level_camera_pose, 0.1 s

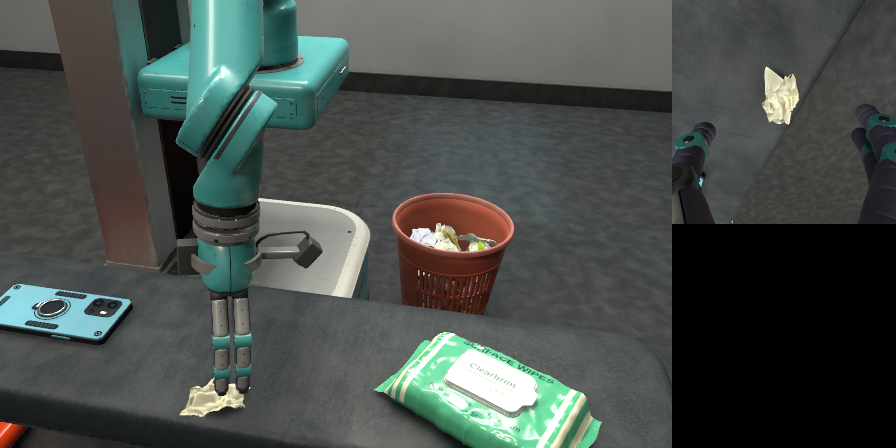R -110 407 456, -8 99 -8, 26 -6 -96, 99, tips 0 -57 122, 10 56 123, -10 56 123. Camera 876, 0 51 86, 100 0 0
R472602364492599492526494404099t500500500i500500500m500500500

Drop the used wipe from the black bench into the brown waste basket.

R471607364492599492526494404077t500511500i500490500m500489500
